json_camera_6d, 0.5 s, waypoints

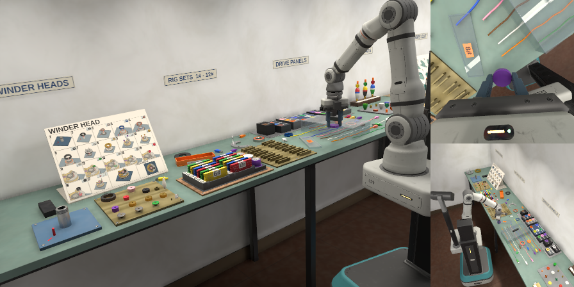R 549 -89 1591, 9 95 29, 100 -9 0, 42. Base. Camera 509, -8 -95 -28
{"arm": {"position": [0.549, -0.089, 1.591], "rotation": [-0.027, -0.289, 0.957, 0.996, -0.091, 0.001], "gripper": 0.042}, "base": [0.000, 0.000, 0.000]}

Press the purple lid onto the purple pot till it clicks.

{"arm": {"position": [0.382, -0.044, 1.486], "rotation": [0.077, -0.289, 0.954, 0.994, -0.058, -0.098], "gripper": 0.032}, "base": [0.000, 0.000, 0.000]}
